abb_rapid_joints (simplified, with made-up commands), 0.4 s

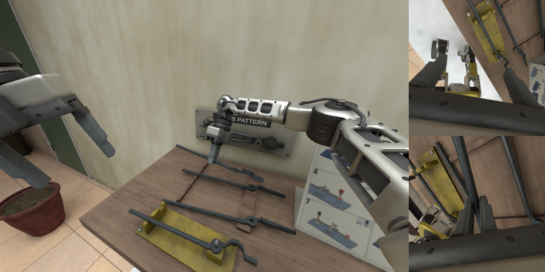R joints 104 38 -106 67 -52 91 -6, 508 -207 961, -23 36 -90, 48 -76 -43, 11. L joints 121 42 -85 105 -54 91 -107, 368 99 1122, 1 -30 -96, 5 -95 30, 91. Torso joints 348. Base. Camera 126 -32 1254, 85 -32 -42, -35 -94 0
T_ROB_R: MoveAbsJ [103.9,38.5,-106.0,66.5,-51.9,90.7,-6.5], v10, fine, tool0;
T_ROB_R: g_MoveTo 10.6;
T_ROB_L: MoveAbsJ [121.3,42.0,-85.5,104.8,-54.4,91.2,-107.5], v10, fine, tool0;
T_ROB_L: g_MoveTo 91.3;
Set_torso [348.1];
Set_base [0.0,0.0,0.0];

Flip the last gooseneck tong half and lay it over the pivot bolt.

T_ROB_R: MoveAbsJ [100.4,32.1,-100.0,58.5,-36.9,92.4,-1.2], v300, fine, tool0;
T_ROB_R: g_MoveTo 0.0;
T_ROB_L: MoveAbsJ [117.2,49.6,-82.6,103.4,-53.4,85.5,-112.8], v80, fine, tool0;
T_ROB_L: g_MoveTo 82.3;
Set_base [-0.2,0.0,0.0];
